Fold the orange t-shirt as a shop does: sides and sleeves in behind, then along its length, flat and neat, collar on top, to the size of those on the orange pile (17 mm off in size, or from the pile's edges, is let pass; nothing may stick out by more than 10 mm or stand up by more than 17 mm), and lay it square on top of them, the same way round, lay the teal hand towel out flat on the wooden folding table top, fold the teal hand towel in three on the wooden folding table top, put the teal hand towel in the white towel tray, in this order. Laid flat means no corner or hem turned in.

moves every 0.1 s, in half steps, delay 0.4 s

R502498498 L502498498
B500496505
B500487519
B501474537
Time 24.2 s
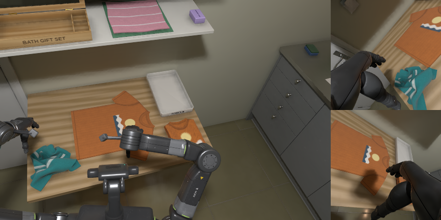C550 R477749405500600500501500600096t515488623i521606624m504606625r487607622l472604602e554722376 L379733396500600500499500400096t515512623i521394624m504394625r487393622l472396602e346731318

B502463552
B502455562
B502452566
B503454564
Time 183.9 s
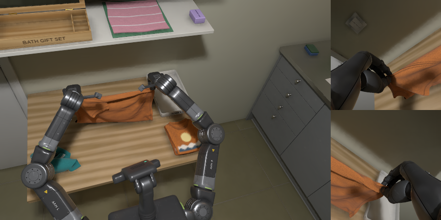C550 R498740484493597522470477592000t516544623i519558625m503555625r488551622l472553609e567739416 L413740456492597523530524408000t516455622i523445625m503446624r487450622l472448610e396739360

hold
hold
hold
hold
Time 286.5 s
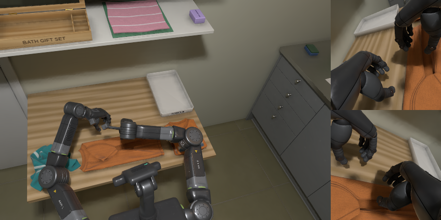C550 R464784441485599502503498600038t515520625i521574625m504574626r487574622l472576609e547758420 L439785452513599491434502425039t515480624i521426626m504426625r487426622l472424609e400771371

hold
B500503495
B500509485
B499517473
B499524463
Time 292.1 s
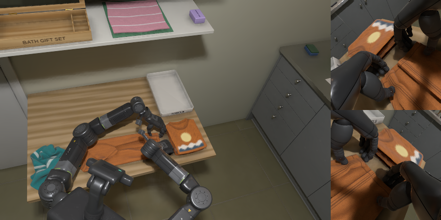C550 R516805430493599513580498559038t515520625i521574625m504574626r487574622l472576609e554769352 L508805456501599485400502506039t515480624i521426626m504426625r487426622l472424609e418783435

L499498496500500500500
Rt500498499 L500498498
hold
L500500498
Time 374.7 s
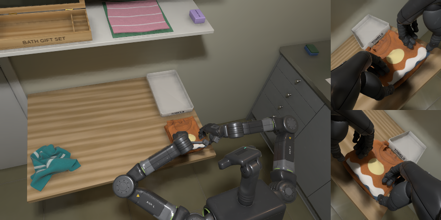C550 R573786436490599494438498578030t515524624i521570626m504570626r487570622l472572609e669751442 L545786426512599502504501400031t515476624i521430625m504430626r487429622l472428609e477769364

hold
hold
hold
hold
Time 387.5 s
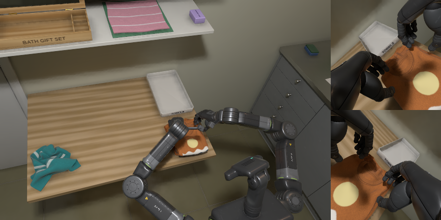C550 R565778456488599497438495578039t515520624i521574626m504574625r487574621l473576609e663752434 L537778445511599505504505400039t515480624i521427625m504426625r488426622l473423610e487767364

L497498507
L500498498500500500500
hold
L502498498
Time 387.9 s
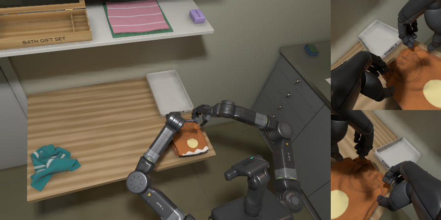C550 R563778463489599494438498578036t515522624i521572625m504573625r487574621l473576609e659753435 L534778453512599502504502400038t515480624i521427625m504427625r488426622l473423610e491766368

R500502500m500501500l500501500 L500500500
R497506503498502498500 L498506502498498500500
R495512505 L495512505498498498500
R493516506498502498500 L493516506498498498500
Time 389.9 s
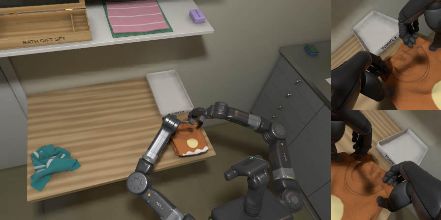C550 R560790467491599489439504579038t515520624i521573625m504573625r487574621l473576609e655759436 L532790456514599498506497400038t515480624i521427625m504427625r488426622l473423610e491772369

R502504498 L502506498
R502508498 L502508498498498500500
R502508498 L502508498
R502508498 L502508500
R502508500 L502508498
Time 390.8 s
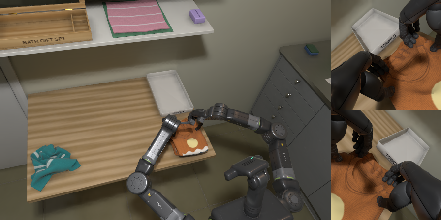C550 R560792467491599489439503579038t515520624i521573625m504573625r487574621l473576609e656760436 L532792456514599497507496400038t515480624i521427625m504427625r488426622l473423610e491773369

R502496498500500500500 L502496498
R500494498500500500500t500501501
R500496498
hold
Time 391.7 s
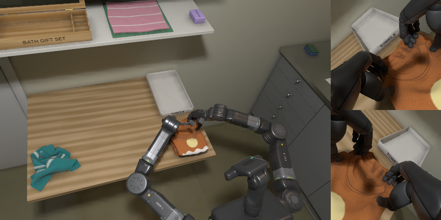C550 R560794467491599489439503579038t515520625i521573625m504573625r487574621l473576609e656760436 L532794456514599497507496400038t515480624i521427625m504427625r488426622l473423610e490773368

R500498500t501507499m500499500r500494500l500494500 L500500500t500494499i499503499r500506500l500506500
R500500502t501512498i500495499m500498500 L500500502t501488498i499506499m500503499r500506500l500507500
R501500504t501517496i500492498m500497499 Lt501483496i499509498m500505498r500505500l500506500
R501498504t501515496i500492498m500496499r500498500l500498500 L500500502t501486497i500508499r500503500l500504500
R500498502t501511497i500494499m500496499r500497500l500497500 L498500502t501490498i500506499m500504500r500503500l500503500
R498498502i500496500m500496500r500497500 L499498504i500504499m500503500r500503500l500503500
R498500502t500504499i500497500m500497500r500497500l500497500 L501498504t500495499i500505499m500504500r500504500l500504500
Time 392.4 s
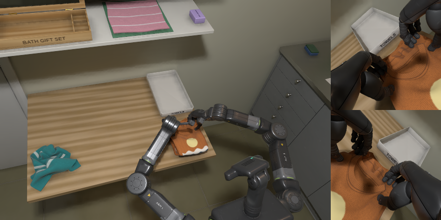C550 R560794467491599489439503579030t515526624i521571625m504572625r487569621l473571609e656760436 L531794456514599497507496400030t515474624i521430625m504429625r488431622l472428610e490773368

Rt500504500i500497500m500497500r500497500l500497500 L500498502t500495499m500504500r500504500
R500500502t500504499i500497499m500497499r500497500l500497500 L500500502i500504500l500503499
R500498502t500504499i499497499r500497500l500497500 L498500502t500495499i500504500m500503500r500503500l500503500
R498498502t500504499i499496500m500497500r500497500l500497500 Lt500495498i500505499m500503499r500503500l500503500
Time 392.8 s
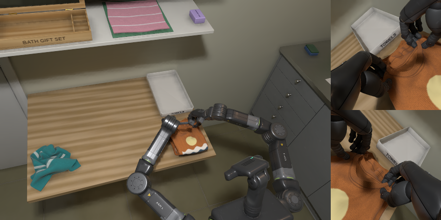C550 R560794468491599489439503579010t517540620i521563623m504567624r487566621l472568610e656760436 L531794457514599497507496400011t516461621i521437624m504434624r488435622l472432610e491774369

R498500502 L498500502t500494498i500505499m500503500r500503500l500503500
R498500502t500504499i500496499m500498500 L501500504m500503500
R501500504t500506498i500495498m500497499r500498500l500498500 L501500504l500502500
Rm500497500r500498500 L500500502t501493498i499505499m500502500r500502500
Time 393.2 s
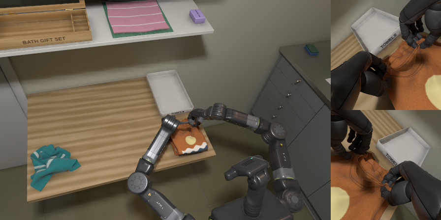C550 R560794469491599489439503579004t517543620i521560623m504563623r487562621l472564610e655760436 L531794458514599497506496400005t516459621i521440624m504438624r488439622l472437609e491774369

R500500502i500495499m500498500 L498500502i499506499l500502500
R498500502t500506498r500499500l500499500 L499500504m500502500r500502500
R499500504m500498500r500499500 Lt501492498i500507498r500502500l500502500
Rt500507498r500499500l500499500 L500500502t501491497m500502499
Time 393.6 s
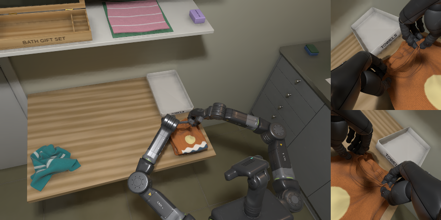C550 R559794470491599489439503579002t517543621i520559624m504561624r487560621l472562609e654760436 L531795459514599497507496400002t516458621i521442624m504442624r488442622l472440609e492774370

Ri500494498l500499500 Li500507498r500502500l500502500
Rt500508497m500498499r500499500l500499500 Lt501490497m500502500
Ri500493498l500499500
Rl500499500 Li499508497r500501500l501501500
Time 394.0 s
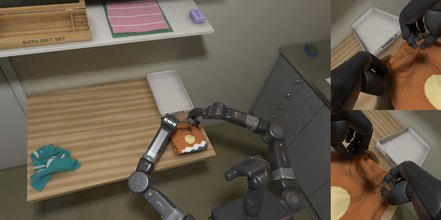C550 R559795470491599489439503579001t516543621i521559624m504560624r488558621l472560609e654760436 L530795459514599497506496400000t516458622i520442625m504443624r488444622l472442609e492774370

Lt501489496i499509497m500502499r500502500l501502500
hold
R502496500t500506498i499494498m500498500r500499500 L500498500t500492497i500508497l500501500
R502492500498502500500t500505498m500499500 L500494500t500495498i500507498m500501500
R502486500498504498500t500508497i500493498m500498499 L500490500498498500500t500494498
R502482500496504499500t500509497l500499500 L502486498498496500500t500493498
R502480498496504499500m500497499 L502482498496496499500t501489496i500509497m501502499
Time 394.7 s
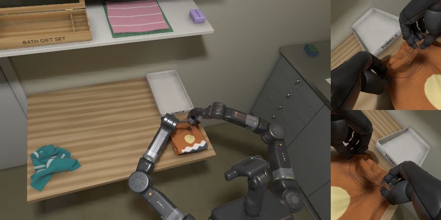C550 R559795470491599489439503579000t517543622i521559625m504559624r488556621l472558609e654760436 L530794460514599497506496400000t516457622i520442625m504445624r488448622l473446609e492774370

R504480499496504499500 L500482498496496499500t501488496l500501500
R502482500496506499500i499492497 L498482500496496499500i499510496m500503499r500501500
R502484502496506499500t500509496r500499500 L498484500496496499500m500503499
R502486502495506497500 L498486500496496499500
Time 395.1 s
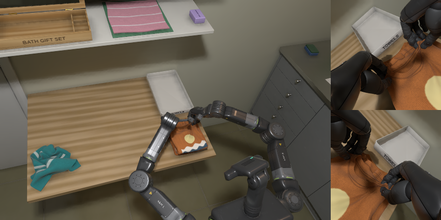C550 R559793471492599488441505580000t517544622i521559625m504559624r488555621l472558609e653759436 L530793460514599496508495400000t516458623i521443625m504445624r488448622l473446609e493773371

R502488502493504497500 L498488502493496497500t501488495
R500488502493504497500 L498488502493498497500
R501488504493506497500 L497488505493498497500
R501488506493506497500 L497488505493498497500
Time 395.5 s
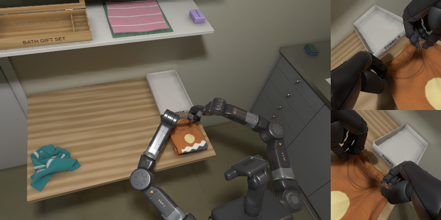C550 R559790471492598484444508583000t516544622i521559625m504558624r488555621l472557609e652758436 L530790460515599493511491401000t516457623i521442625m504446624r488449622l472447609e494770372

R501490506493504497500 L497490505493498497500
R501492506493504497500 L497492505493498497500
R501494506494506499500 L495492507494498499500
R499494504494506499500 L495492507494498499500
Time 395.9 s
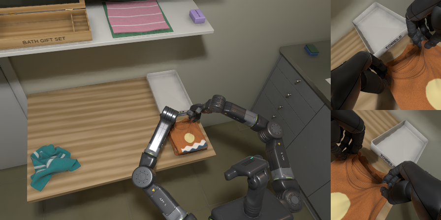C550 R559788472493598480447514584000t516544622i521559625m504558624r488554621l472557609e649756435 L529788461517598489512487402000t515457623i521442625m504446624r488449622l472447609e496768374

R501496506494504499500 L497494507494498499500
R501496506496504499500 L497496505495498497500
R501498504496502499500 L497498505496498499500
R500498502498502498500 L497498503498498498500
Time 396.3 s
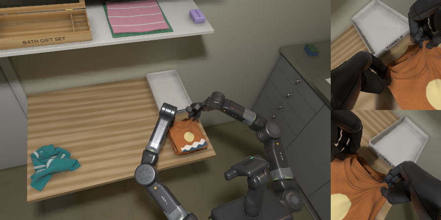C550 R559787473494597476450518585000t516544622i521559625m504558624r488554621l472557609e646755435 L528787462519597485513482403000t515457623i521442625m504446624r488449622l472447609e499767376

hold
hold
hold
hold
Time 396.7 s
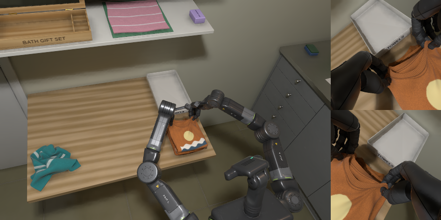C550 R559786474494596473452521585000t516544622i521559625m504558624r488554621l472557609e644755434 L527787463521596482514479403000t515457623i521442625m504446624r488449622l472447609e501765378

R500498500498500498500 L500498502498500500500
R500498502t500508497i500493498 L499498504t500505502i501502500m500498501r500495500l500495500
R500500502496500499500 L498498509496500499500t499507502i501503500
R500500502496502499500i499492498 L498500509496500499500t499505502i500501500m500501501r500504500l500502500
R498502502494502499500t501509496l500499500 L498500509495500497500i500499500m500504501r500505500l500505500
R499502504493502497500t501510496i499492497 L498500509495502497500m500505500r500506500l500506500
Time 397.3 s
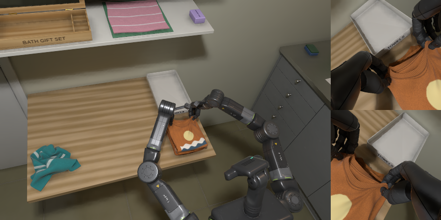C550 R559786475495596472453522585000t516544622i521559625m504558624r488554621l472557609e643755434 L527787464521596481514478404000t515457623i521442625m504446624r488449622l472447609e502765379

R501502504493500497500m500497499 L496502509493502497500m500506500r500503500l500504500
R500502502495500497500 L498502511494502499500t500497499i500501500m500501499r500501500l500501500
R500504502496500499500 L498504509494500499500t501490497i499505499m500501499
R500506502493502497500 L499504506494500499500t502483495i499508498m500503498l501500500
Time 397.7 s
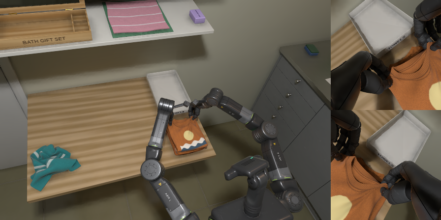C550 R559787475495595469454525585000t516543622i521558625m504558624r488554621l472557609e641755434 L527787466522595478514475404003t515463625i521444625m504446626r487450622l472447609e505764381

R500506502493502497500 L499506504494500499500t502481493i499509497m500505498
R498506502493500497500 L499506504494500499500l500501500
R500506502494500499500 L499506504493500497500i500509496m501506497r500501500l500501500
R500506500494500499500 L501506504t502483493
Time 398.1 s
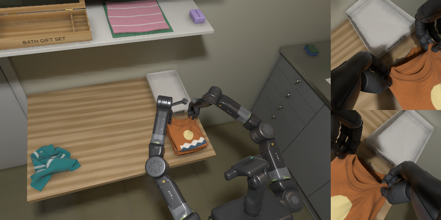C550 R559788476497594465454530584000t516543622i521558625m504558624r488554621l472556609e638755433 L526788468523594474513470405000t515460624i521445625m504449625r487452622l472450609e510762384

R502508500496500499500 L502506502496500499500
R502508500495500497500 L500508498496500499500
R502506500495500497500 L500508498496500499500
R500504500496500499500 L500506498496500499500
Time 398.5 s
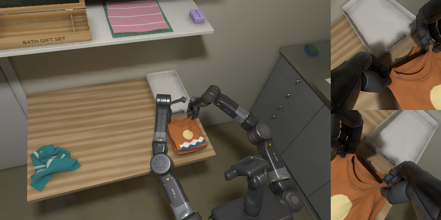C550 R558789477498592461455534582000t516543622i521558625m504558624r488554621l472556609e634756432 L525789469524592469512466407000t515458624i521445625m504450625r487452622l472450609e516761387

R500502498 L503502495
hold
hold
hold
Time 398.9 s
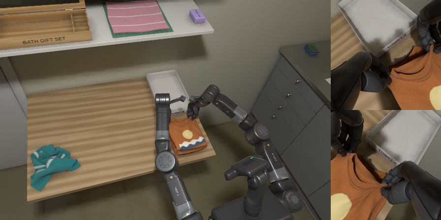C550 R558791477499591458456538581000t516543622i521558625m504558624r488554621l472556609e631757431 L525791470525591467512463408000t516457624i522445625m504450625r487453622l473451609e520760389

hold
hold
R503498497
R503498495 L503500493
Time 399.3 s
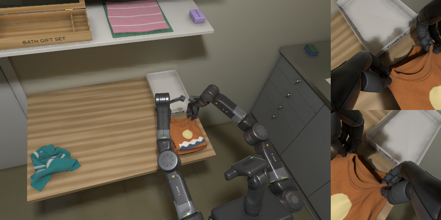C550 R558791478499590456456539581000t516543622i521558625m504558624r488554621l472556609e630757431 L525791470526590465512461408000t516457624i522445625m504450625r487453622l473451609e522759389

R503498495
hold
L503498493
hold
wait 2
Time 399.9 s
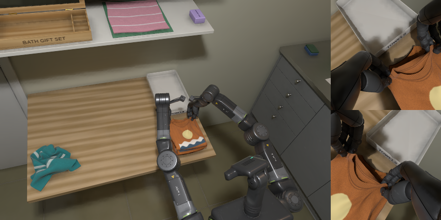C550 R558791477499590456456539581000t516543622i521558625m504558624r488554621l472556609e631757431 L525792470526590465512461408000t516457624i522445625m504450625r487453622l473451609e522759389

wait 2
R503498497t501508497i500493498
R504498499t501509497 L501500494
R506500501t501510496i500492497 L501500494502500500500
R506500501502500500500
R506500501t501511496r500499500 L501500494502500500500
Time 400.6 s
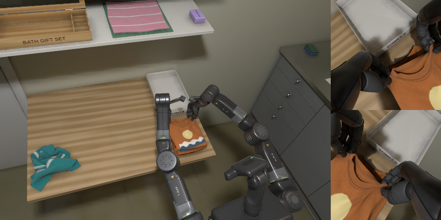C550 R558791477499590456456539581000t516543622i521558625m504558624r488554621l472556609e631757431 L525791470526590465512461408000t516457624i522445625m504450625r487453622l473451609e521760389

R504498501502500502500
R504498501502500502500 L503500493502500502500
R504498501
R502498500502500502500t500509496 L501498496502500502500t501489496i499507498m500502499r500498500l500498500
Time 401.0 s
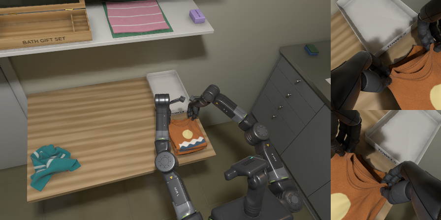C550 R559792478499590457456538581000t516543622i521558625m504558624r488554621l472556609e631757432 L525792470526590466512462408000t516457624i522445625m504450625r487453622l473451609e520760389

R502498500504500501500 L502498498504500499500t500498499i499503499m500498499r500494500l499494500
R502498500t500505498i499494498m501498499r500501500l500501500 L500498498504500501500t499506500i499498500m500493500r500491500l500490500
R502498502504500501500t499496501i499498500m500501501r500505501l500504500 L500498498504500501500t499505500i499500500m500495500l500494500
R502498502504500501500t499491502i500501500m500503501r500507500l500506500 L500498500t500509500i499495500m500492500r500492500l500493500
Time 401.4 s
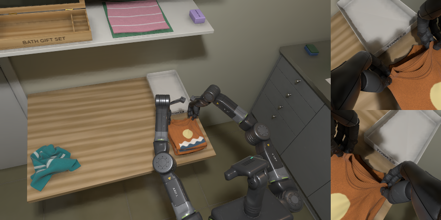C550 R559792479499591458455537581000t516544622i522559625m504558624r488553621l472556609e632757432 L525792469525591467512463408000t516457624i522445625m504450625r487453622l473451609e518762388

R502498502504500501500t499489502i500503500m500503501r500506500l500506500 L500498500504500501500t500505500i500497500m500497500r500496500l500496500
R500498500t499490501i500505500m500504500r500505500l501505500 L500498502t500506500i500494500m500495500r500494500l500494500
R500496502504500501500t500496501i500502501m500502500 L498498500504500501500t500503500i500497500
R498496502507500503500t500497500i500503500m500503500r500503500l500503500 L500498502506500501500t500503500i500496500m500496500r500496500l500496500
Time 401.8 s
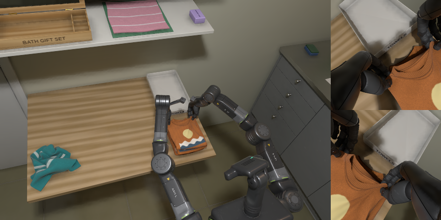C550 R559792479498592460455535582002t516541623i521558625m504558625r488557622l472559609e633757432 L525792470525592469512466407004t515462624i521444625m504444625r487444622l472442609e516762387

R501498504509500502500r500503500l500503500 L500496502509500502500t500503500m500497500r500497500l500497500
R499498506509500502500t500498500i500503500m500503500r500503500l500503500 L501498504509500502500i500497500m500497500r500497500l500497500
R500498508509500502500t500498500 L499498506509500504500t500503500i500497500m500497500r500497500l500497500
R498498511509500504500t500497500i500502500m500503500r500502500l500502500 L498498509509500504500
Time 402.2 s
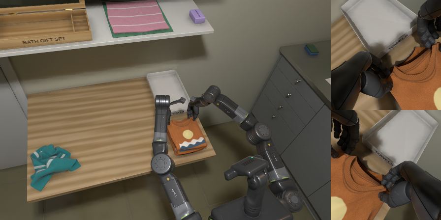C550 R559792480498593462455533583016t515531624i521562625m504562625r488562622l473564609e634758433 L525792471524593471512467406015t515468624i521438625m504439625r487438622l472436609e516762387

R499498513509500504500i500502500 L498498509509500504500t500503500i500497500m500497500r500497500l500497500
R499498513511500504500t500497500i500502500m500502500r500502500l500502500 L498498509511500502500r500498500
R497498515511500504500i500502500m500502500r500502500l500502500 L498498509511500502500
R495498515511500504500m500501500 L496496511511500504500
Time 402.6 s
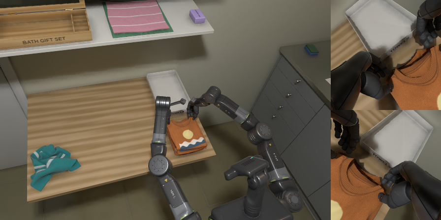C550 R559792482496594467454527585021t515529624i521565626m504565625r488566622l473568609e635758433 L524792473523594476512473405021t515471624i521435625m504435625r487434622l472432609e513764386

R494496518509500504500i500501500m500501500r500501500 L495496513511500504500t500501500l500499500
R494494520511500504500l500501500 L495496515511500504500
R494494520511500504500i500501500r500501500 L495494515511500502500i500499500m500499500r500499500
R495492515511500504500 L497492513511500504500
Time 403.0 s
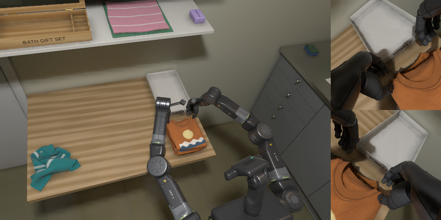C550 R558792485494596474454521586027t515526624i521567625m504568625r488568622l473570609e637758433 L523792475521596482513479403027t515474624i521432625m504432625r487431622l472430609e512765385

R498490511511500504500t500499500l500501500 L499490506511500504500
R501486504511500502500 L500488500509500504500e490498492
R503482497509502502500m500501500r500501500 L499484496509500502500t500501500m500499500l500499500
R505476493509502502500 L501476494509500502500
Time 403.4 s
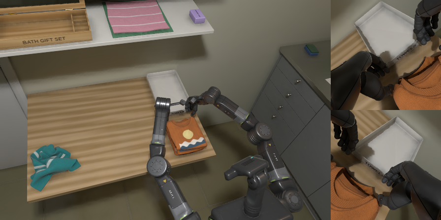C550 R556792490491598481453513587028t515525624i521569625m504569625r487569622l472571609e636758433 L522792479518598490513487402028t515475624i521431625m504431625r487431622l472429609e512765385

R507472492509500504500t501499500i500501500l500501500 L500470490509500502500i500499500r500499500
R507468492509500504500 L500466490509500502500
R507466492507500503500 L498466490509500502500
R506468490504500501500 L499468488507500503500
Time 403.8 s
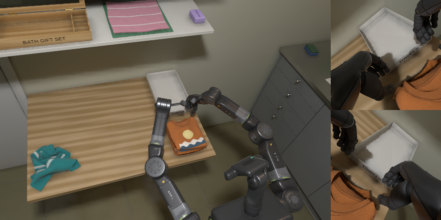C550 R556789492490599487454506588030t514525624i521569625m504569625r487570622l472572609e637757433 L521789480516599496513494401029t515475624i521431625m504431625r487430622l472428609e509765384

R508472488504500501500 L499470486
R511474485504500501500 L500472482504500501500
R513474483504500501500 L502476479
R512474479 L503476475504500501500
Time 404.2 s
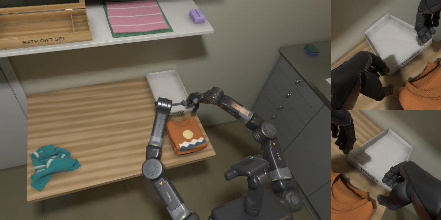C550 R557784491488599493454501589031t515524624i521570625m504570625r487570622l472572609e641755434 L521784479514599501513499401030t514475624i521430625m504430625r487430622l472428609e506764381

R513476477502500502500 L502476473
R513478473502500502500 L501476469502500502500
R514478472 L501478469
R516478472502500502500 L503478467502500502500
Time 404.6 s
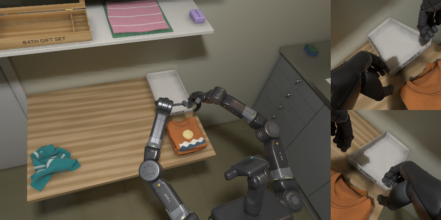C550 R559779489487599496454498589031t515524624i521570625m504570625r487570622l472572609e644753434 L521779476514599504513502401030t514475624i521430625m504430625r487430622l472428609e503763379

R516480472 L503480467
R516482470502498500500 L505480466502500500500e481494480
R514482470502498500500 L503482469502500500500
R514482472502500502500 L503482469
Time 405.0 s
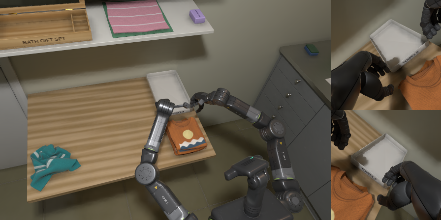C550 R561775484486599497454496589031t515524624i521570625m504570625r487570622l472572609e649751433 L521775471513599506514504401030t514475624i521430625m504430625r487430622l472428609e499762376

R514484472502500502500 L503486469502500502500
R515486474 L504486471
R513486477502500500500 L502486473
R509490484 L502490481
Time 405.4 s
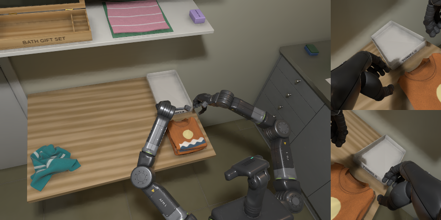C550 R563772479486599498453495588031t515524624i521570625m504570625r487570622l472572609e654749433 L522772465513599507514506401030t514475624i521430625m504430625r487430622l472428609e495761371

hold
R502498498
hold
hold
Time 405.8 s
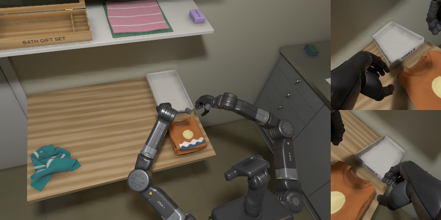C550 R566770475485599500453493588031t515524624i521570625m504570625r487570622l472572609e658747433 L522770460512599509514507401030t514475624i521430625m504430625r487430622l472428609e492761368

hold
hold
L502496502
hold
hold
